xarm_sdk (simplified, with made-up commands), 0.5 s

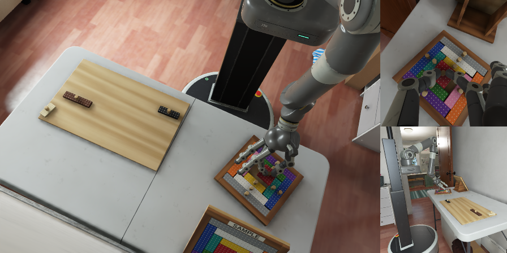R 505 142 76, 59 7 -81, 18 -98 5, 9, tips 0 -18 176, 30 111 168, 0 14 179, -30 111 168. Camera 880 -147 1015, -43 -2 -90, -26 96 10
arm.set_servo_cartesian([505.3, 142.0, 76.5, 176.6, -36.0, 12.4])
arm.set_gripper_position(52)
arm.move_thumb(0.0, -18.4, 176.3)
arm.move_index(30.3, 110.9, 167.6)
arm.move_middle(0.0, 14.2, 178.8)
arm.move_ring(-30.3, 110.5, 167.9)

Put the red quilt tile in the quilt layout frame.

arm.set_servo_cartesian([505.2, 143.1, 57.7, 176.6, -35.9, 11.9])
arm.set_gripper_position(0)
arm.move_thumb(0.0, -14.5, 175.1)
arm.move_index(30.3, 111.1, 167.2)
arm.move_middle(0.0, 7.8, 176.7)
arm.move_ring(-30.3, 110.4, 168.0)
